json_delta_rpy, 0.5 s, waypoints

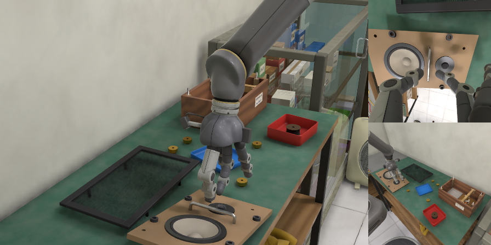R 534 318 109, 6 22 -97, -25 -94 -23, 28, tips 0 -27 176, 30 124 157, 0 24 178, -30 125 157. Base. Camera 378 1218 683, 22 -88 -41, -97 -24 -1

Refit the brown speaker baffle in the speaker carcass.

{"arm": {"position": {"x": 3.0, "y": 9.2, "z": -39.8}, "grip": 0.19, "thumb": {"thumb_x": 0.0, "thumb_y": -0.2, "thumb_z": 0.3}, "index": {"index_x": 0.0, "index_y": 0.5, "index_z": -0.5}, "middle": {"middle_x": 0.0, "middle_y": 0.6, "middle_z": -0.2}, "ring": {"ring_x": 0.0, "ring_y": -0.5, "ring_z": -0.3}}}
